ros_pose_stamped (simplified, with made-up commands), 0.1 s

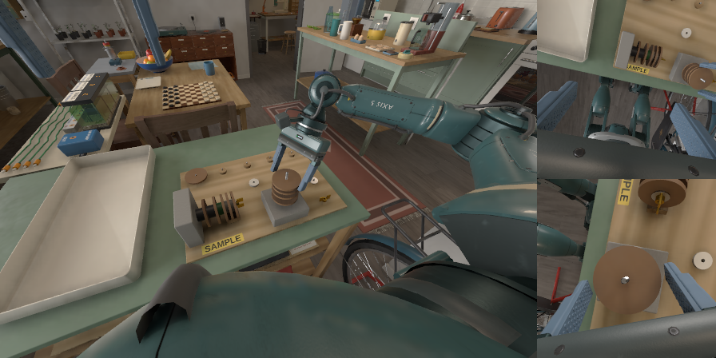R 397 -200 142, -17 42 -89, 93 38 0, 85. L 413 59 424, 0 0 -100, 0 -100 0, 110. Base. Head -22 46. Camera 104 -29 484, 64 -25 -73, -37 -93 0
right_pose: {position: {x: 0.3967, y: -0.1999, z: 0.1420}, orientation: {x: -0.543, y: -0.807, z: -0.128, w: 0.194}}
right_gripper: {position: 0.0853}
left_pose: {position: {x: 0.4125, y: 0.0594, z: 0.4237}, orientation: {x: 1.000, y: 0.001, z: 0.000, w: 0.000}}
left_gripper: {position: 0.1100}
base: {forward: 0.0000, left: 0.0000, turn_left: 0.000}
head: {pan: -0.377, tilt: 0.811}

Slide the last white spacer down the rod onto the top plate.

right_pose: {position: {x: 0.3966, y: -0.2000, z: 0.1487}, orientation: {x: -0.543, y: -0.807, z: -0.129, w: 0.193}}
head: {pan: -0.377, tilt: 0.810}
